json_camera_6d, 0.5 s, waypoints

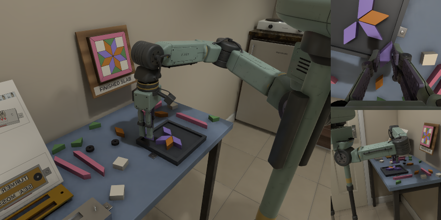R -55 63 743, -2 87 49, -39 44 -81, 24. Base. Camera 486, 2 -88 -48
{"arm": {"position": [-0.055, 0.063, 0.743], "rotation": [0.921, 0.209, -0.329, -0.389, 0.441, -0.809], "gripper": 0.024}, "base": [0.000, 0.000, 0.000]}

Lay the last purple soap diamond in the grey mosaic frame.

{"arm": {"position": [-0.014, 0.054, 0.758], "rotation": [0.433, 0.445, -0.783, -0.901, 0.194, -0.388], "gripper": 0.018}, "base": [0.000, 0.000, 0.000]}
